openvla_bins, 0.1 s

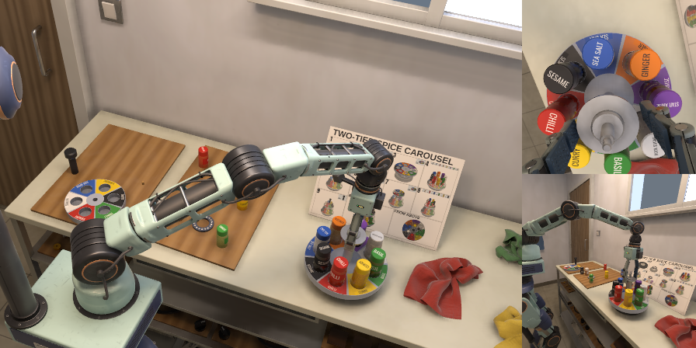R 257 164 1489, -7 73 68, 36 -62 70, 82. Base. Camera 1302, 6 -73 -68

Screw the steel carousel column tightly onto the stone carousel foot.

128 128 128 131 94 97 151 128 128 128
